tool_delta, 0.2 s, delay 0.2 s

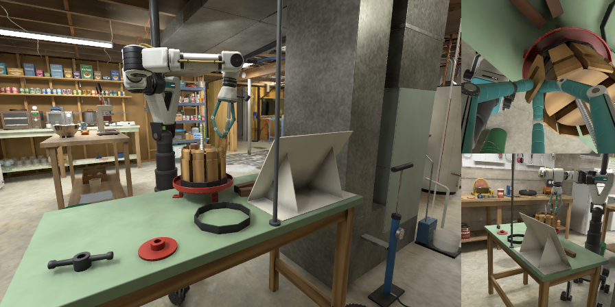R -36 95 968, -15 99 1, -65 -9 -75, 3, tips 0 -13 198, 5 2 197, -4 2 197. Base. Camera 342, 0 18 98, 100 1 0

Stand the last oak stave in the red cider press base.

R501511504500501500511t500522492i491483493m509482493 B500500500
